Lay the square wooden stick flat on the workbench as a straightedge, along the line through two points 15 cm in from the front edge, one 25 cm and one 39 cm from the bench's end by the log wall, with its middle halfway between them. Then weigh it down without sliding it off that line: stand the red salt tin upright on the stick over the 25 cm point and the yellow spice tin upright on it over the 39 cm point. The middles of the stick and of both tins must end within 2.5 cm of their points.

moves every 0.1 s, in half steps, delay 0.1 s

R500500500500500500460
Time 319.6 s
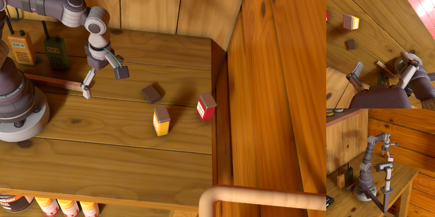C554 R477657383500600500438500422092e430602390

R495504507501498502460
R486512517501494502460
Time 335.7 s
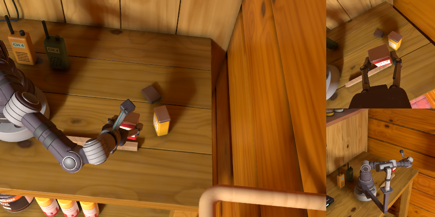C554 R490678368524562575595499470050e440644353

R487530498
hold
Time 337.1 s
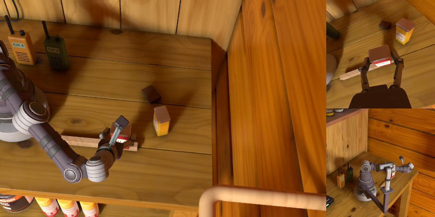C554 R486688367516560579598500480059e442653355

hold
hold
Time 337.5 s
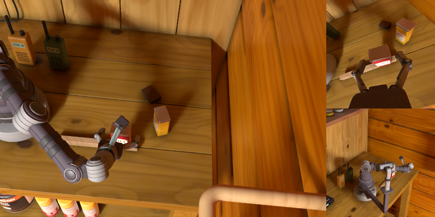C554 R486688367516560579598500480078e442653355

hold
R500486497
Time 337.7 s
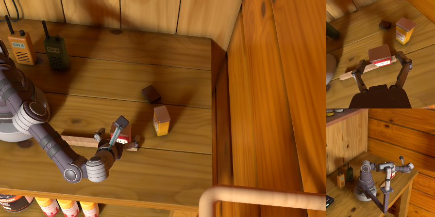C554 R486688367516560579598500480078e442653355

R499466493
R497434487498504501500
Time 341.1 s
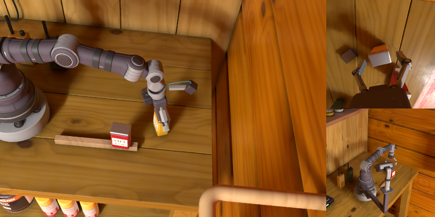C554 R512692386515599505530500404075e459635386

R501512502
hold
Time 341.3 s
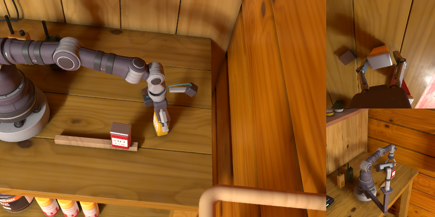C554 R513693386515599505529500404059e459638387

hold
hold
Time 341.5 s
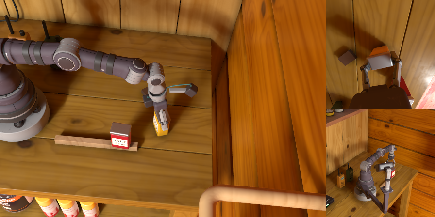C554 R513694386515599505529500404049e459638386

hold
hold
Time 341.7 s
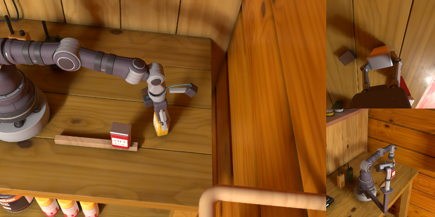C554 R513694386515599505529500404048e459638387

R502484499
R500466500500498500500
R490442503500490497500
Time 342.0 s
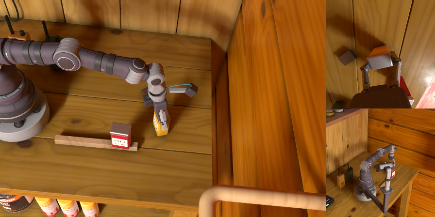C554 R513693386515599505529500404048e459638386

R472428508500478497500
R452432512500464500500
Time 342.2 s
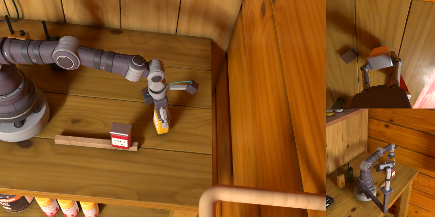C554 R513690386515599505530500405048e459635386

R435444513501456502500
R422460513503452503500
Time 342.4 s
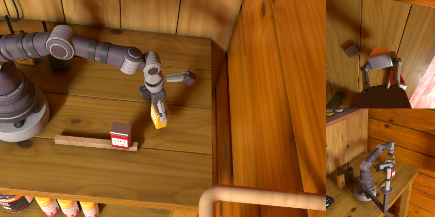C554 R510683387516599506538499408048e456627387

R411470512503450503500
R406478509503450503500
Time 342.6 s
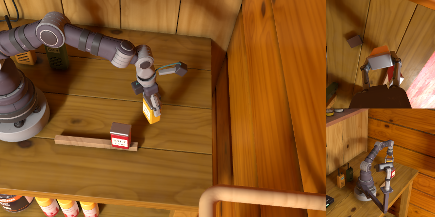C554 R504680388514599508550500414048e452620388

R402484504503450503500
R399490499504450505500
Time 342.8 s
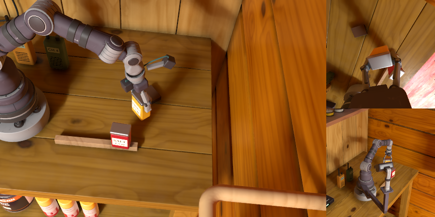C554 R497678388513599510562500421048e448614390

R397492493503450503500
R398496484503448503500
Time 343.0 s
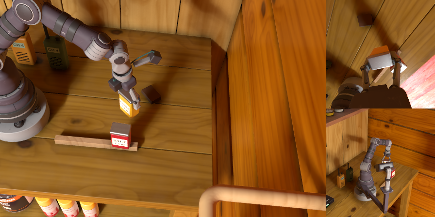C554 R489677388510599513572501430048e443610392

R397500474501448502500
R400504462501448502500
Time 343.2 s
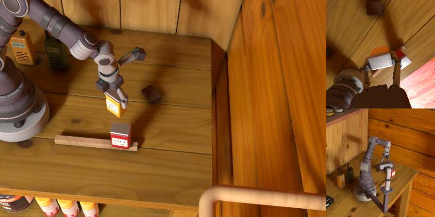C554 R480676388508599514581502441048e438606392

R400508453500448500500
R405514447500450500500
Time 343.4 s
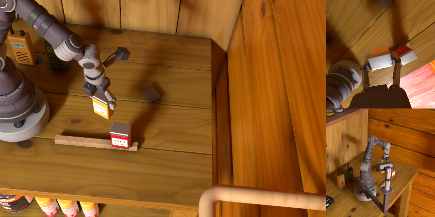C554 R472676385506599516588502453048e434604392

R408520444499450498500
R421526449497454500500
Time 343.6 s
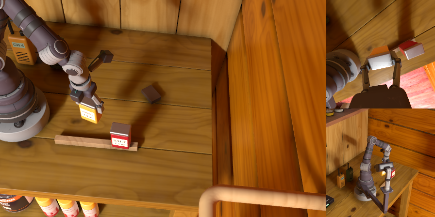C554 R465677381504599517594502466048e431602391

R433532457497460500500
R454534471497470500500
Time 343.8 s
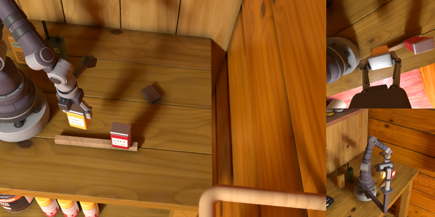C554 R458679376503599517598501479048e429601390

R472532482499480498500
R488522492499490498500
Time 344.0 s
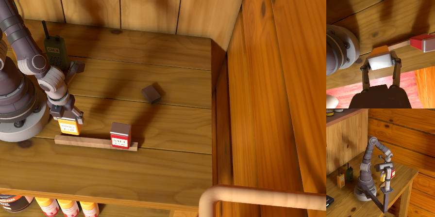C554 R453682374501599516599501488048e430602389

R495512497
hold
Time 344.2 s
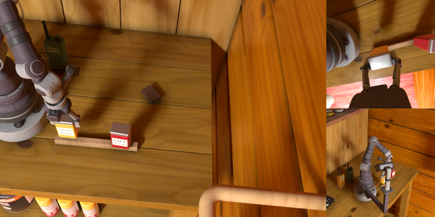C554 R452684373501599516600500492048e431602389

hold
hold
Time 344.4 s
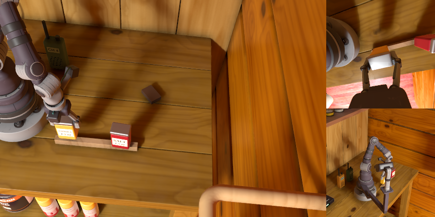C554 R452685373501599516600500493048e432603389

R500510497
R500520494500498500500
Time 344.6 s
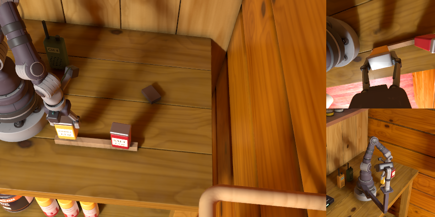C554 R452685373501599516600500493048e432603389

R502526496
R500524497500498500528
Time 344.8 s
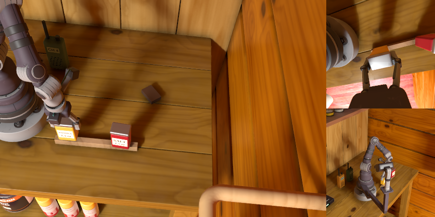C554 R452687372501599516600500493048e433603388

R500518500
hold
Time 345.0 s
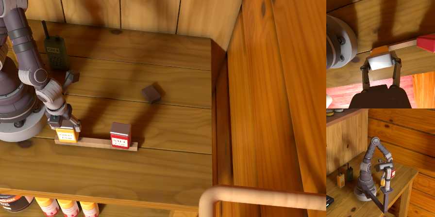C554 R452689372501599516600500494048e435604388

R500506500
R500502500
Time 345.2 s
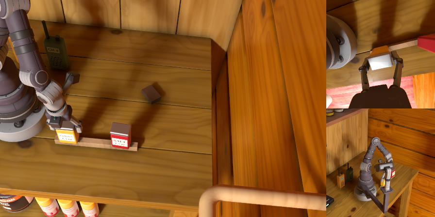C554 R452689372501599516600500494058e436605388

hold
hold
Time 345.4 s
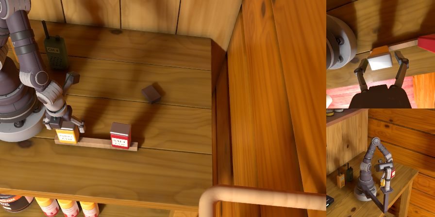C554 R452690372501599516600500494074e437605388

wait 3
R499492498
R500482497
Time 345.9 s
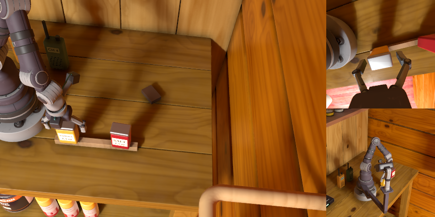C554 R452690372501599516600500494076e437605388

R500466494
R501450492
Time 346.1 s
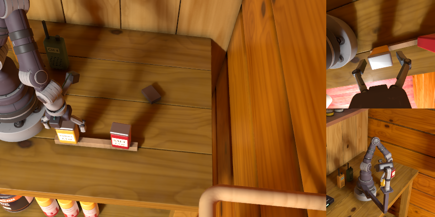C554 R452689372501599516600500494076e436605388

R500432487
R503420485500500500516
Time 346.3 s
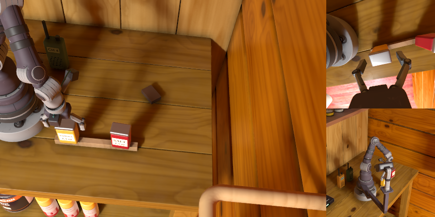C554 R452685371501599516600500494076e433603388

R510416481
R516422479
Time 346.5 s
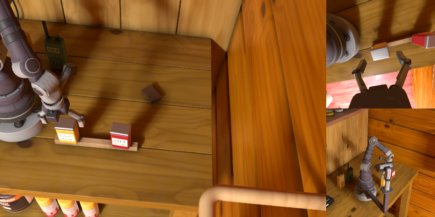C554 R452679370501599516600500494076e428601388

R522436479
R520454480
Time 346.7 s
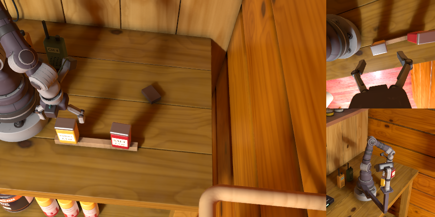C554 R453672368501599516600500494082e424600388

R515472487
hold
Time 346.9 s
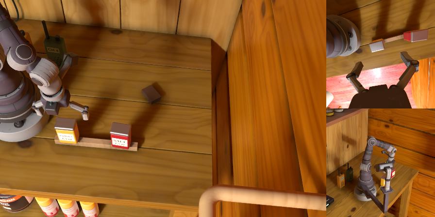C554 R455668367501599516600500494092e424600388

hold
hold
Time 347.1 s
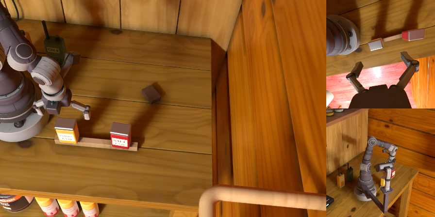C554 R456666366501599516600500494092e425600388

hold
hold
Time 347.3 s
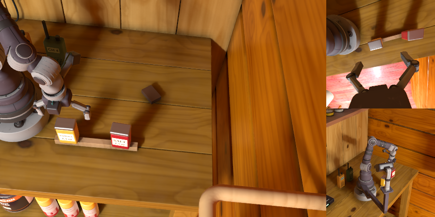C554 R456666366501599516600500494092e425600388

hold
hold
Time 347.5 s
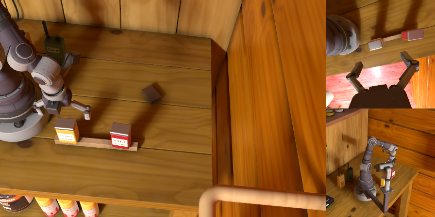C554 R456666366501599516600500494092e425600388

hold
hold
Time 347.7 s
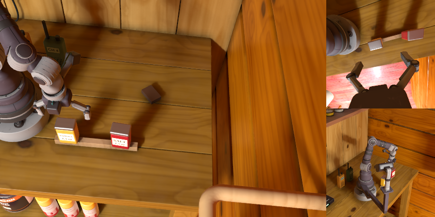C554 R456666366501599516600500494092e425600388

hold
hold
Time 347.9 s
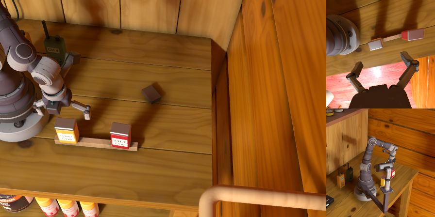C554 R456666366501599516600500494092e425600388

done
